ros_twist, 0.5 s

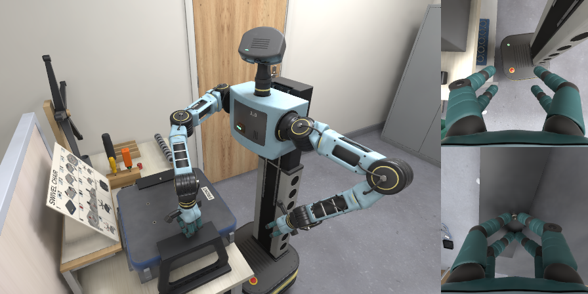R 471 101 885, 0 0 -100, 9 -100 0, 8, tips 19 -12 131, 19 12 132, -19 7 131, -19 -6 131. L 132 227 781, -8 -55 -83, -99 14 0, 60, tips 19 38 131, 19 -38 131, -19 -38 131, -19 38 131. Base. Camera 737 689 1635, -49 -70 -52, -81 58 -2

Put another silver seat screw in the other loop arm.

right_twist: {linear: {x: 0.000, y: 0.000, z: 0.000}, angular: {x: 0.00, y: 0.00, z: 0.00}}
right_gripper: {position: 0.025}
right_thumb: {thumb_x: 0.000, thumb_y: -0.018, thumb_z: 0.001}
right_index: {index_x: 0.000, index_y: 0.024, index_z: 0.001}
right_middle: {middle_x: 0.000, middle_y: 0.028, middle_z: 0.002}
right_ring: {ring_x: 0.000, ring_y: -0.026, ring_z: 0.002}
left_twist: {linear: {x: 0.000, y: 0.000, z: 0.000}, angular: {x: 0.00, y: 0.00, z: 0.00}}
left_gripper: {position: 0.060}
left_thumb: {thumb_x: 0.000, thumb_y: 0.000, thumb_z: 0.000}
left_index: {index_x: 0.000, index_y: 0.000, index_z: 0.000}
left_middle: {middle_x: 0.000, middle_y: 0.000, middle_z: 0.000}
left_ring: {ring_x: 0.000, ring_y: 0.000, ring_z: 0.000}
cmd_vel: {linear: {x: 0.000, y: 0.000}, angular: {z: 0.000}}
